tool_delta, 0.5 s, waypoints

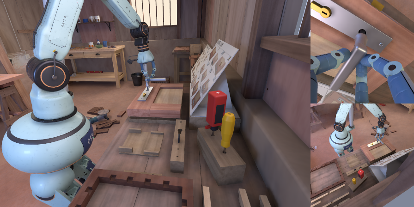R -47 266 937, 14 99 -1, 17 -2 99, 11, tips 0 -28 146, 5 2 147, -5 2 147. Base. Camera 417, -2 42 91, 100 6 0

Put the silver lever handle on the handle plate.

R501500508500500500502t500511496i484491489m516491489
